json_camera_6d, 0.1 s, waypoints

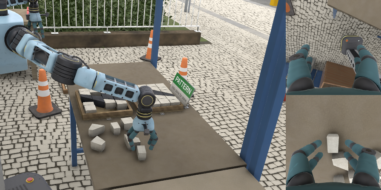R -6 203 1294, -7 89 44, -99 0 -17, 56, tips 18 -36 131, 19 36 131, -19 37 131, -19 -37 131. L -657 -375 1946, -7 90 43, 62 38 -69, 112, tips 19 66 131, 19 -66 131, -19 -66 131, -19 66 131. Base. Camera 1646, 7 -90 -44
{"right": {"position": [-0.006, 0.203, 1.294], "rotation": [0.149, 0.449, -0.881, -0.986, 0.001, -0.166], "gripper": 0.056, "thumb": [0.018, -0.036, 0.131], "index": [0.019, 0.036, 0.131], "middle": [-0.019, 0.037, 0.131], "ring": [-0.019, -0.037, 0.131]}, "left": {"position": [-0.657, -0.375, 1.946], "rotation": [0.784, -0.221, 0.580, 0.617, 0.380, -0.689], "gripper": 0.112, "thumb": [0.019, 0.066, 0.131], "index": [0.019, -0.066, 0.131], "middle": [-0.019, -0.066, 0.131], "ring": [-0.019, 0.066, 0.131]}, "base": [0.000, 0.000, 0.000]}

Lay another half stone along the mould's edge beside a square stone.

{"right": {"position": [-0.005, 0.204, 1.292], "rotation": [0.150, 0.442, -0.884, -0.986, 0.004, -0.166], "gripper": 0.055, "thumb": [0.018, -0.036, 0.130], "index": [0.019, 0.036, 0.131], "middle": [-0.019, 0.036, 0.131], "ring": [-0.019, -0.037, 0.131]}, "left": {"position": [-0.657, -0.376, 1.947], "rotation": [0.783, -0.220, 0.582, 0.618, 0.382, -0.687], "gripper": 0.112, "thumb": [0.019, 0.066, 0.131], "index": [0.019, -0.066, 0.131], "middle": [-0.019, -0.066, 0.131], "ring": [-0.019, 0.066, 0.131]}, "base": [0.000, 0.000, 0.000]}
